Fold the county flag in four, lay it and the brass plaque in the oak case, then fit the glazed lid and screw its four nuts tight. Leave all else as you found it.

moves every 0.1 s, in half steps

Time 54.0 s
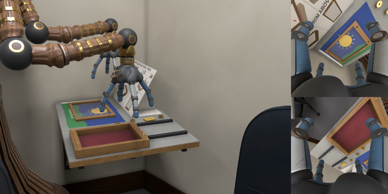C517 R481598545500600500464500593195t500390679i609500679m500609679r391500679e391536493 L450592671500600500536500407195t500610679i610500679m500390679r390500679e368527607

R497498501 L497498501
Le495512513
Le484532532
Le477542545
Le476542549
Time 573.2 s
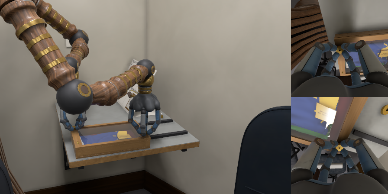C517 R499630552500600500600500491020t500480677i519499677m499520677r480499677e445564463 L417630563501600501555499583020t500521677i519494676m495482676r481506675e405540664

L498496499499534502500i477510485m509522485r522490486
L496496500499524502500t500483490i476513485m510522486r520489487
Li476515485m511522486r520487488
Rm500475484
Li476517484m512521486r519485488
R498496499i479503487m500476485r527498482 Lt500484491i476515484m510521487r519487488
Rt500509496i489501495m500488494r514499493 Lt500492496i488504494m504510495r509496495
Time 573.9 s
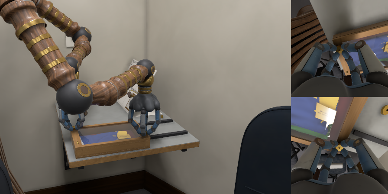C517 R499630552500600500600500491020t500480677i520499677m499520677r480499677e444564463 L417630563500600501566500575019t500521677i519493676m495482675r482507675e409536663

Rt500499500i499500500m499500500r500500501 Lt500500499i500499500m499500500r500501500
Ri501500500m500501500r499500500 Lt500501500i501500500m500499500r499500500
Rt500499499i501501499m500502499r498500499 Lt500501500i502501500m501498500r498499500
Rt500499499i502501499m500502499r498500499 Lt500501500i502501500m502498500r498498500
Rt500497499i503501499m500503499r497500499 Li502501500
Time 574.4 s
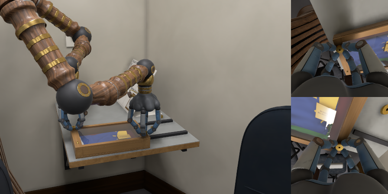C517 R499629552500600500600500490025t500478677i522499677m499522677r477499678e444564463 L417629563500600501566500575024t500524678i521492676m494480676r479508675e409536663

Rt500497500 Lt500501499
Rm500502500r497500500
R497480501t500497501i503500501m500503501r497500501 L498482499
R497454501498500499500t500497501i503500502m500503502r497501501e518486498 L498458499498500499500
R498442506498492499500t500497501i504501502m501503502e530478499 L500444506498494499500t500500501i503502501m501497501r498498501
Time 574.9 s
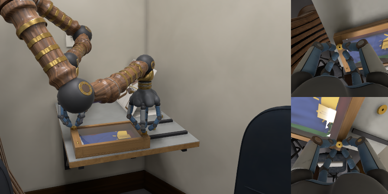C517 R499623552501600500600499491034t500473678i526499678m499527678r473499678e446563463 L417623563500600500566500575026t500525677i523493677m495479676r479507675e410534664

R501446513500478500500t500498501r498501501e540472502 L499444515500484500500t500502501i504504501m503495501r496496502
R502464522500454500500m501502501e550464504 L498458523500460500500t500503502i505505502m504494502r494495503e462514526
R506484530500426500500e560454506 L498480527500432500500i504505501m503495502r495496502
R507498533500410500500e563448509 L496494533500414500500t500502501m502496502r496497502
R506502534500406500500e561446514 L497498537500410500500i501502501
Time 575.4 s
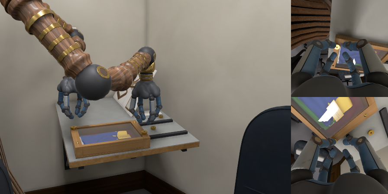C517 R501617559501600500587499550038t500471679i528500679m500529679r472500679e459552463 L417616570500600499516501599036t500528679i528499678m499472679r472501678e397540671

R505504538500406500500e559448520 L497500537502410501500i501501501
R507504539502406501500e555450525 L498500538502410501500t500501500
R509502538502406501500e551450530 L498500538503412499500
R510502536500408500500e546452532 L498500540503412499500
R507504537500408500500e542454537 L499498538500410500500
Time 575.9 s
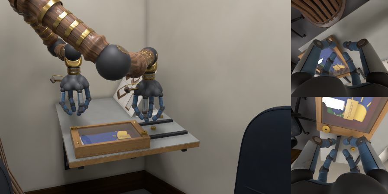C517 R504619570501600500515500599038t500471679i528500679m500529679r472500679e474538469 L417616581500600500436500577037t500529679i529500679m500472679r472500679e371553673

R507504539502406501500e537456538 L499498538500410500500
R509502538502406501500e534458541 L497498537502412501500
R508504535502406501500e531460544 L499500538503412499500e445516492
R507502537502406501500e526462544 L499500538503412499500e464502506
R509504538500408500500e523466547 L498500540502410501500e466500504
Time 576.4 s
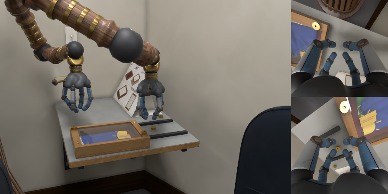C517 R506621581500600500432500573038t500471679i528500679m500529679r472500679e483526480 L417616592500600500400500502038t500529679i529500679m500472679r472500679e352559670

R507504537500408500500e520468548 L499498538500410500500e469498508
R507502537502406501500e516470549 L499498538500412500500e466498504
R507502537503406499500e512472547 L498498538500412500500e467500502
R507502537503406499500e509476550 L499498538500410500500e469498503
R509504533501406498500e507480550 L498498538502410501500e467502498
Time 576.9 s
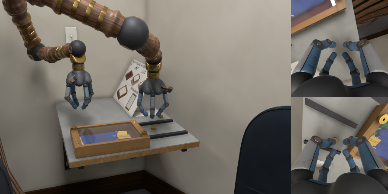C517 R509622591499600500400499493038t500471679i528500679m500529679r472500679e487518493 L417616602500600500433500426038t500529679i529500679m500472679r472500679e342559672

R507506533500408500500e503482548 L498498538502412501500e470500499
R505516526500426500500e499494542 L498498538500412500500e470500499
R504530519503456499500e492510533 L498498538500410500500e470502495
R499528508503482499500 L498498533502418501500e477498500
L498498527503432499500e483498500
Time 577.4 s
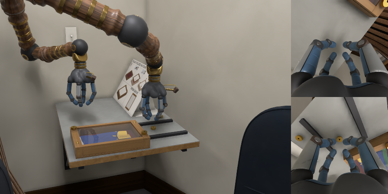C517 R510628597499600500415499448038t500471679i528500679m500529679r472500679e487517503 L417615613499600500508500400038t500529679i529500679m500472679r472500679e333559671

L498500516501456498500e488504491
R499498497 L498500506500482500500
R501498498500500500500
L501498498
hold
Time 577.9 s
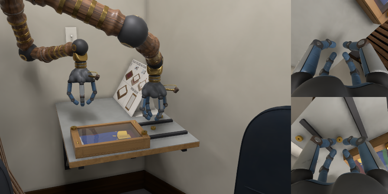C517 R510628597499600500414499448038t500471679i528500679m500529679r472500679e487517503 L418616615499600500522500402038t500529679i529500679m500472679r472500679e331559670

R499512497
R499534497
R497544497
R497542497501498498500
R499532497
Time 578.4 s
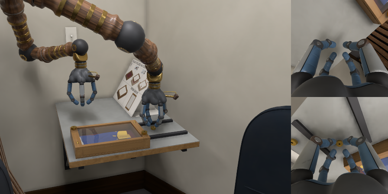C517 R510637597500600500415499447038t500471679i528500679m500529679r472500679e484522505 L418616615499600500522500402038t500529679i529500679m500472679r472500679e331559670

R499524497
R499518497
R499516497
R499510497
R499504497
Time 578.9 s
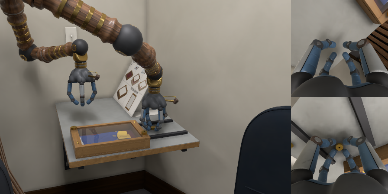C517 R511642597500600500415500447038t500471679i528500679m500529679r472500679e482525507 L418616615499600500521500402038t500529679i529500679m500472679r472500679e331559670

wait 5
R500498496
hold
hold
hold
Rt500504500i496500500m500495500r504500500
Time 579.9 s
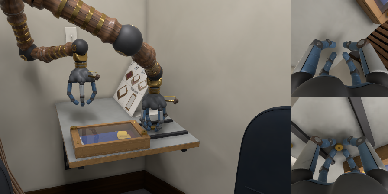C517 R511642596500600500415500447038t500471679i528500679m500529679r472500679e482525507 L418616615499600500522500402038t500529679i529500679m500472679r472500679e331559670

hold
Rt500505500i495500500r505500500
Rt500505500i495500500m500495500r505500500
Rt500504500i495500500m500495500r505500500
Rt500505500i495500500m500495500r505500500
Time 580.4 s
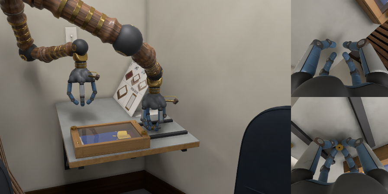C517 R511642596500600500415500447026t500478679i523500679m500523679r477500679e482525507 L418616615499600500522500402038t500529679i529500679m500472679r472500679e331559670

Rt500499500i495500500m500499500r501500500
Rt500505497i493500496m500492496r508500496
Rt500513492i481500488m500480488r520500488
Rt500519489i474500482m500472482r529500482
Rt500515492i479500488m499478487r523500487
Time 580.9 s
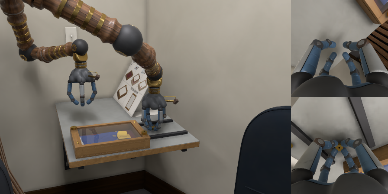C517 R511642596500600500415500447021t500480678i519500678m501520678r479500678e482525507 L418616615499600500522500402038t500529679i529500679m500472679r472500679e331559670

Ri480501488
hold
Rr522499487
hold
R499486497e505490504
R499468497e511480498
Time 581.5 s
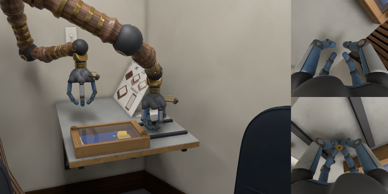C517 R511641596500600500415500447020t500480678i519499678m501520678r480500678e483524507 L418616615499600500522500402038t500529679i529500679m500472679r472500679e331559670

R501450498
R499438497
R494426493t500515492i478502487m498478487r523498486 L517498496500498500500
R485414488500496500500t500517490i475502485m498475485r526498484e524456471 L545500494500496500500
R466430470500486500500t500519488i473502482m498472482r529498481 L573502489502494501500
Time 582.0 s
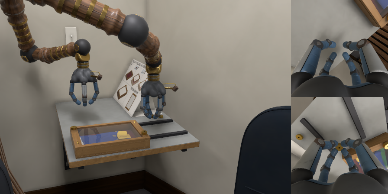C517 R509624595501600501416501446020t500480678i519500678m500520678r480500678e488515499 L422616614499600499523499403038t500529679i529500679m500472679r472500679e335561668

R443464447499476502500t500520488i472501481m498471481r530499480 L595504487503492499500
R429492435499470502500 L604504486501490498500e590528453
R423500432499468502500i472501482m499471481 L604502486501490498500e590520453
R424500435499468502500 L599502488501492496500e585518451
R429500439497472501500 L594504489501492496500e581508462
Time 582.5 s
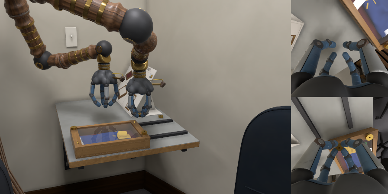C517 R492619580501600501433502426020t500480678i519500677m500520678r480500678e490512481 L449617611498600499531500405038t500529679i529500679m500472679r472500679e358569655

R433502440497472501500 L591504492501492496500e584488487
R433502440499472502500 L593502492501492496500e597458522
R428502441499472504500 L597502492502492494500e604446531
R425500438499470502500 L605502495502492494500e600450512
R424500435499468502500 L607502500500492496500e592458494
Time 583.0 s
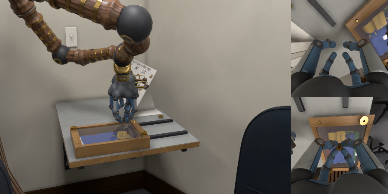C517 R473620563501600501455501411020t500480678i519500677m500520678r480500678e489509468 L476619609498600501538502408038t500529679i529500679m500472679r472500679e385559656

R421498432497468501500 L606502512500492496500e585458489
R420500434497468501500 L603504526500490496500e578464480
R420500434499468502500 L602506536500490496500
R420500434499468502500 L601510538500492496500
R420500434497468501500 L602508541500492496500
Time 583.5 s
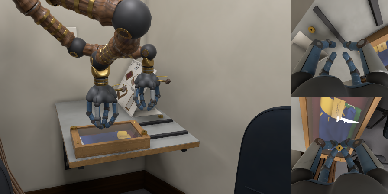C517 R451620545500600501484501401020t500480678i519500677m500520678r480500678e488505458 L504621615498600500546501411038t500529679i529500679m500472679r472500679e407548650

R422500434497468501500 L600508542500490494500e582440471
R427500438500470500500 L589510547502490494500e576440469
R430500442500472500500 L576514552502492494500e567446463
R443500453499478502500 L542520554
R459500467497484501500 L505522555
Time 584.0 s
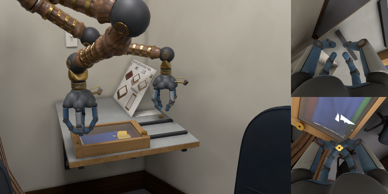C517 R433620529500600501511501401020t500480678i519500677m500520678r480500678e487504453 L526626627498600500552501415038t500529679i529500679m500472679r472500679e425535641

R474500484 L491516541
hold
L497498503501500498500
hold
R498498499
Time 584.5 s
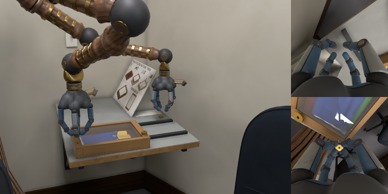C517 R430620527500600500515500401020t500480678i519500677m500520678r480500678e487504454 L525628632500600500553500415038t500529679i529500679m500472679r472500679e423536643

hold
R497498501500498500500
R497498503 L496496500
R497500503500500500500
Rr531499479
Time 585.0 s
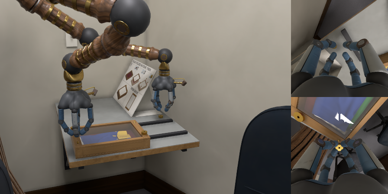C517 R430620527500600500516500401020t500480678i519500677m500520678r480500678e487504454 L525628632500600500553500415038t500529679i529500679m500472679r472500679e423536643

hold
L497498501
L495504507
L490522520
L486536531
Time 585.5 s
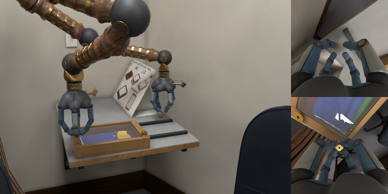C517 R430620527500600500515500401020t500480678i519500677m500520678r480500678e487504454 L524632635500600501553501415038t500529679i529500679m500472679r472500679e423536643

L485540533498500499500
L486536527
L490528515
L495520507
L497516501
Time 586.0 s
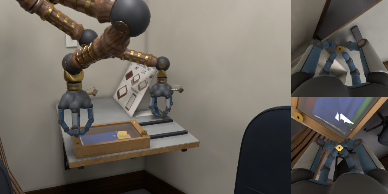C517 R430620527500600500515500401020t500480678i519500677m500520678r480500678e487504454 L522641640500600500553500415038t500529679i529500679m500472679r472500679e422538642

L496512499
L496506499
L497500501
hold
hold
Lt500496500i495500500m500505500r504500500
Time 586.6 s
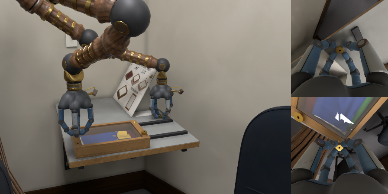C517 R430620527500600500515500401020t500480678i519500677m500520678r480500678e487504454 L522642640500600500553500415038t500529679i529500679m500472679r472500679e423538640

Lt500495500r505500500
Li494500500m500505500r505500500
Lt500495500i494500500m500506500r505500500
Lt500495500i494500500m500506500r505500500
Li494500499m500506499r506500499
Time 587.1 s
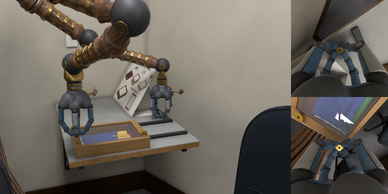C517 R430620527500600500515500401020t500480678i519500677m500520678r480500678e487504454 L522642640500600500553500415025t500523679i522500679m500478679r477500679e423538640

Lt500498499i496500498m500504498r504500498
Lt500490494i484500491m500516491r516500491
Lt500482489i473500483m500527483r527500483
Lt500479487i468500479m500531479r531500479
Lr530500480
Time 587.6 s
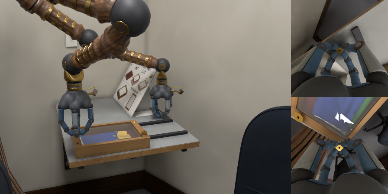C517 R430620527500600500515500401020t500480678i519500677m500520678r480500678e487504454 L522642640500600500553500415020t500520678i520500679m500481679r480500678e423538640

hold
Lr529501481
Li469499480
hold
L496490500
L496474499
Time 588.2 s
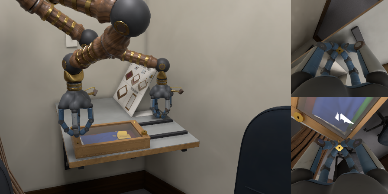C517 R430620527500600500515500401020t500480678i519500677m500520678r480500678e487504454 L522642640500600500553500415020t500520678i520501679m501481678r480500678e423538641

L498460493
R496498500 L503452482e507486509
Rt499520488i473501483m498471482r531498479 L506446466i469498479m498530481r529502482e511484504
L505436448e511488500
L493436433e503496499
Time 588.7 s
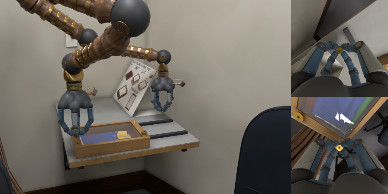C517 R430620527500600500515500401020t500480678i519500678m500520678r480500678e487504454 L524628632500600500553500415020t500520678i519500678m500481678r480500678e421537645

L479444426e494506500
L462458424e485518501
L444478428499502502500e472532500
L430494431499504502500e464540499
L427502434e460540498
